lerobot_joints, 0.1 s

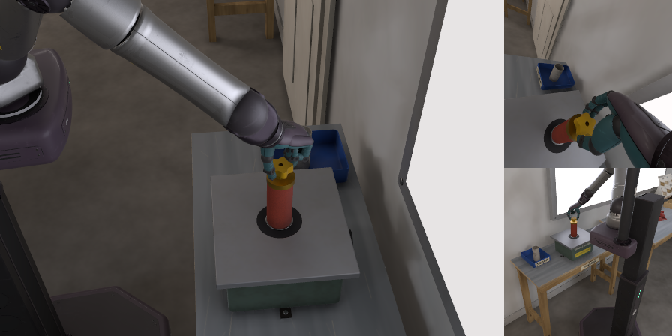R joints 53 50 34 100 24 23 -91, 541 -133 308, 0 0 -100, 81 59 0, 36, tips 15 20 124, 24 71 126, 6 71 125, -10 41 58, -21 41 52. Torso joints 873. Camera 338 -938 1098, 13 71 -69, 98 -19 -1
{"j1.pos": 53.1, "j2.pos": 50.0, "j3.pos": 33.7, "j4.pos": 99.9, "j5.pos": 24.2, "j6.pos": 22.7, "j7.pos": -90.5, "grip.pos": 38, "thumb_x.pos": 14.5, "thumb_y.pos": 19.9, "thumb_z.pos": 124.3, "index_x.pos": 24.2, "index_y.pos": 71.5, "index_z.pos": 125.6, "middle_x.pos": 6.2, "middle_y.pos": 71.0, "middle_z.pos": 125.0, "ring_x.pos": -9.6, "ring_y.pos": 40.8, "ring_z.pos": 57.6, "little_x.pos": -21.4, "little_y.pos": 40.8, "little_z.pos": 52.2, "t1.pos": 873.5}

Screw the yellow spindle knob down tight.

{"j1.pos": 48.0, "j2.pos": 44.3, "j3.pos": 31.7, "j4.pos": 110.8, "j5.pos": 40.2, "j6.pos": -4.5, "j7.pos": -72.9, "grip.pos": 22, "thumb_x.pos": 17.8, "thumb_y.pos": 40.8, "thumb_z.pos": 119.2, "index_x.pos": 22.6, "index_y.pos": 60.7, "index_z.pos": 123.4, "middle_x.pos": 5.5, "middle_y.pos": 61.6, "middle_z.pos": 122.1, "ring_x.pos": -10.1, "ring_y.pos": 41.5, "ring_z.pos": 56.4, "little_x.pos": -21.2, "little_y.pos": 41.1, "little_z.pos": 51.8, "t1.pos": 873.5}
